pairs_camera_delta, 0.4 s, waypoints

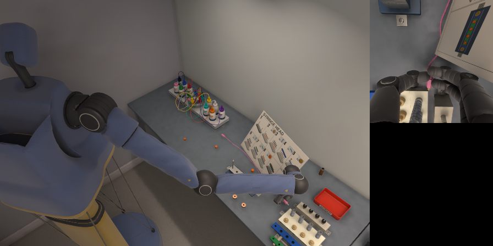R 553 428 1448, 11 70 70, 81 -47 34, 0, tips 0 -14 161, 15 1 159, -15 11 161. Base. Camera 1402, -10 -71 -70

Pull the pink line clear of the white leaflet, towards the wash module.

position x=+1 y=+9 z=+9 rotation rx=+0.0 ry=-0.1 rz=+0.0 grip=+1 thumb thumb_x=+0 thumb_y=+25 thumb_z=-19 index index_x=+0 index_y=-14 index_z=-10 middle middle_x=+0 middle_y=-22 middle_z=-13 | base forward=+0 left=+0 turn_left=+0.0
